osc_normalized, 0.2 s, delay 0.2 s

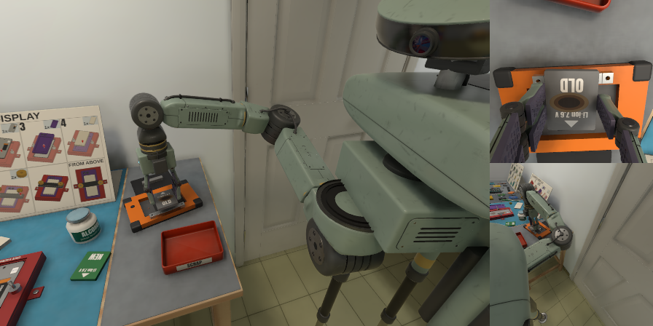R 640 -219 70, 0 0 -100, 88 48 0, 55. Base. Camera 428 306 495, -3 -85 -52, -100 2 1

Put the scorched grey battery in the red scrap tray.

[-0.155, 0.221, -0.002, -0.003, 0.000, -0.093, 0.26, 0.000, 0.000, 0.000]
